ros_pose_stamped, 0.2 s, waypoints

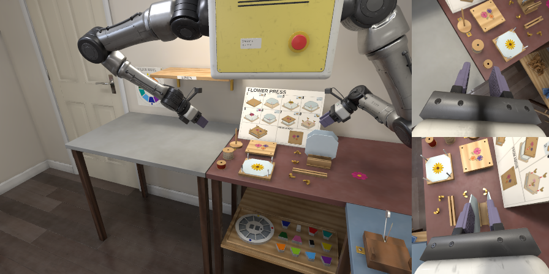R 379 -267 195, 17 69 -71, 98 -20 3, 28. L 242 266 228, 45 -54 -71, -77 -64 0, 40. Base. Camera -744 14 633, 88 21 -43, 21 -98 -5
right_pose: {position: {x: 0.3795, y: -0.2669, z: 0.1946}, orientation: {x: -0.714, y: -0.587, z: -0.305, w: 0.229}}
right_gripper: {position: 0.0280}
left_pose: {position: {x: 0.2423, y: 0.2656, z: 0.2278}, orientation: {x: 0.838, y: -0.391, z: 0.346, w: 0.161}}
left_gripper: {position: 0.0397}
base: {forward: 0.0000, left: 0.0000, turn_left: 0.000}

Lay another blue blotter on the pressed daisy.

right_pose: {position: {x: 0.3683, y: -0.2642, z: 0.1856}, orientation: {x: -0.716, y: -0.584, z: -0.306, w: 0.228}}
base: {forward: 0.0000, left: 0.0001, turn_left: 0.000}
